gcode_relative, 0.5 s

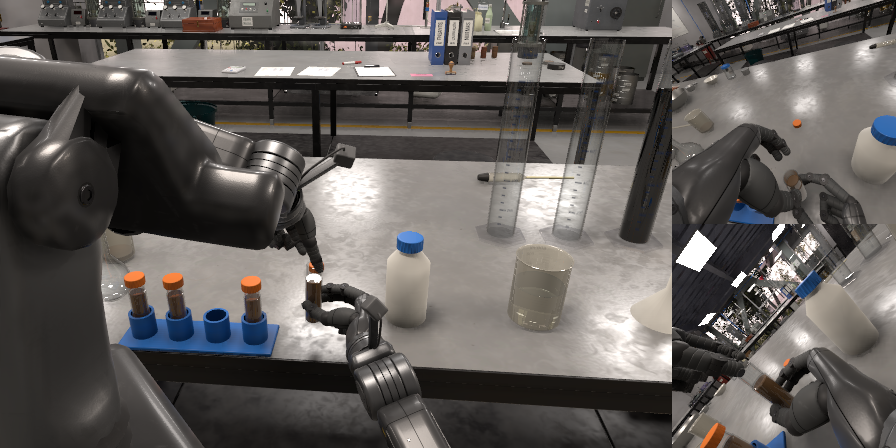R 443 343 78, -25 96 -9, 97 25 0, 23, tips 15 27 124, 23 65 125, 6 65 125, -10 43 56, -22 42 51. L 440 353 161, 32 -12 -94, -34 -94 0, 47, tips 15 -16 125, 24 -78 125, 7 -78 125, -10 -40 66, -22 -40 59. Camera 8 -229 568, 57 69 -44, 77 -64 0

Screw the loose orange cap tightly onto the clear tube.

T1 G91 G1 X0.0 Y0.2 Z-0.1 A0.0 B0.0 C0.0 S8.2
T2 G91 G1 X58.6 Y69.4 Z12.7 A2.4 B5.0 C-2.9 S51.3
